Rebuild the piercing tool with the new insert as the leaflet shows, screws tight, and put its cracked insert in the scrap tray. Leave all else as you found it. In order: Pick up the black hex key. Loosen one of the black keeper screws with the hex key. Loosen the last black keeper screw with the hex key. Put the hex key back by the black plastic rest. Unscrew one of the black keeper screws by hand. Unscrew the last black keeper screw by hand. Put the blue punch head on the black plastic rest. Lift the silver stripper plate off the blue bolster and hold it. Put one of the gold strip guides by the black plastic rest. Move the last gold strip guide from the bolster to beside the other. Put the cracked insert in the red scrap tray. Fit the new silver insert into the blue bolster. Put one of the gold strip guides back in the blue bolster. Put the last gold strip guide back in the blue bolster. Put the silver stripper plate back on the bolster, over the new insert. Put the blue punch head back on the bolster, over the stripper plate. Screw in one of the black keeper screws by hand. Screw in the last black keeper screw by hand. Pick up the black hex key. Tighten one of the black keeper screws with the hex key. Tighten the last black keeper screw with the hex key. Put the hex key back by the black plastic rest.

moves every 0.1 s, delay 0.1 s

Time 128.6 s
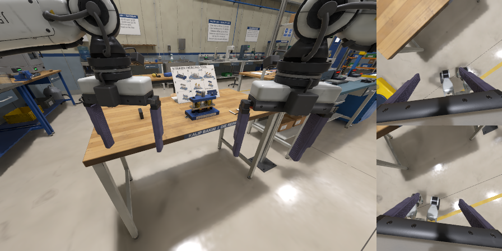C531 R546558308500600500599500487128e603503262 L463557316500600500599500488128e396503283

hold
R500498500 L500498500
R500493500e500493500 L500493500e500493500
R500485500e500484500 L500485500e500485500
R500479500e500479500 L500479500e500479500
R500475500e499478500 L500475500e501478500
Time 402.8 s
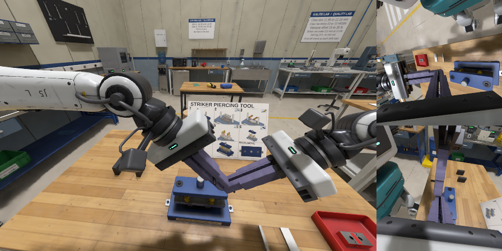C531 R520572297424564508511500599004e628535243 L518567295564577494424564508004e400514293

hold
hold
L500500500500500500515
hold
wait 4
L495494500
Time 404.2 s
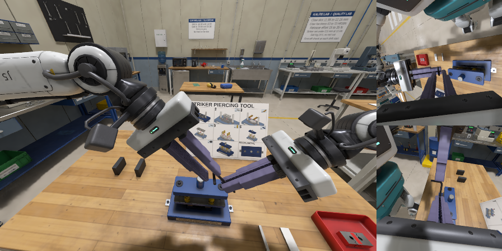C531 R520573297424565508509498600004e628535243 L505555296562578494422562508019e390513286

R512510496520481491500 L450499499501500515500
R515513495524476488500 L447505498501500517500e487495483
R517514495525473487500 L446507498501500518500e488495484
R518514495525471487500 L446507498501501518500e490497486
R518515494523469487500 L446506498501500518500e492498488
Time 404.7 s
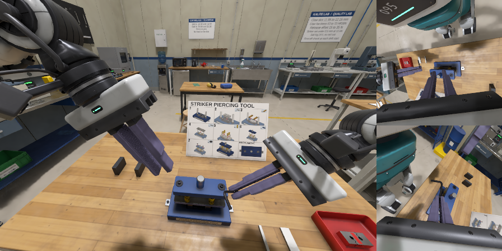C531 R527578295435576507466463587004e628536242 L480556296540592497409540509019e382512277

R517515494522468487500 L446506498501500518500e491499488
R517513495521468487500 L446506498501500518500
R518513495520467487500 L446506499501500518500
R518514494518466488500 L453504499501500516500
R517514494517465488500 L465503499501500513500
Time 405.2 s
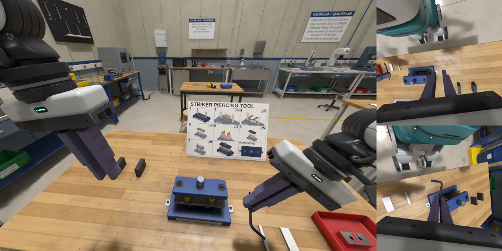C531 R538587291454589505415454525004e628537243 L449559295508600500401508510019e377514270

R518513495516465488500 L478502499500500509500
R518513495514464487500e498497504 L490501500
R518513494512463487500e498496504
R518513494511463488500
R518513494509462489500
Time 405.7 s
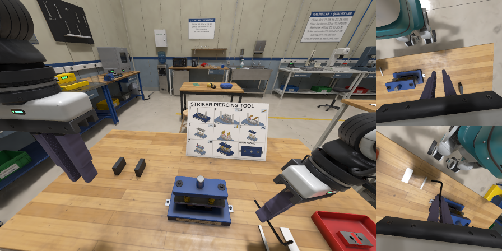C531 R547593288471596503412475460004e628536244 L443559295500600500401500510019e376514270

R518512495508462488500
R518512495506462488500
R518512494504461489500
R517518494503462489500e499501504
R516528495502465490500
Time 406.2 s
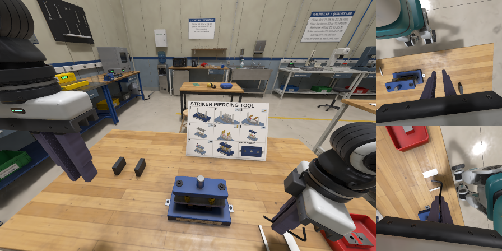C531 R556600285491600501459497409004e627538246 L443559295500600500401500510019e376514270

R512538497501474492500
R506547499500487496500
R502544499
R500533500
R500520500
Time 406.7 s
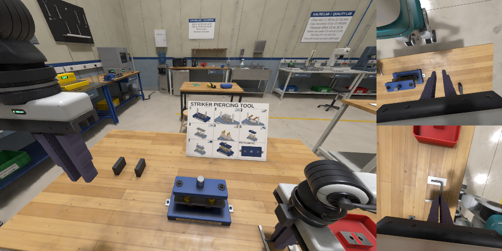C531 R561623284500600500489500401004e626546249 L443559295500600500401500510019e376514270

hold
R500501500
hold
hold
hold
R500500500500500500521
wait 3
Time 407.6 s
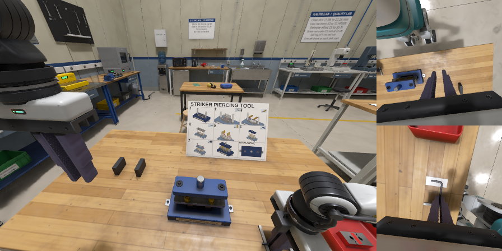C531 R561626284500600501489501401004e626547249 L443559295500600500401500510019e376514270

hold
hold
R500498500
R500488500
R500475500
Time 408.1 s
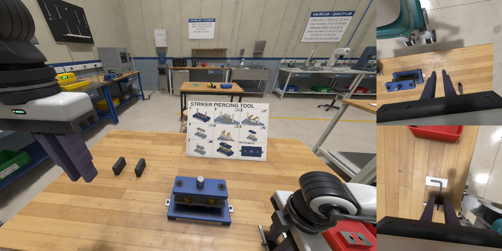C531 R560623284500600501489501401025e626546248 L443559295500600500401500510019e376514270

R500464500e501483498 Le500500500
R500458500e501481498
R500455500e499480499
R500456499
R500456499
